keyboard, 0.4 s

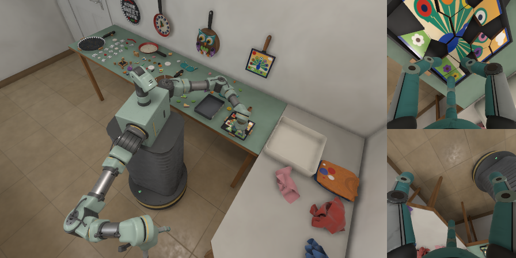R -135 924 105, 0 100 0, 3 0 100, 142, tips 0 -82 147, 71 41 147, -71 41 147. L 390 1088 811, 18 96 20, 65 -27 71, 42, tips 0 29 147, 25 -15 147, -25 -16 147. Base. Camera 1128, 4 80 60, 100 -5 0

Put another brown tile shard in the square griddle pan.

L> r50 middle 0 1 -1
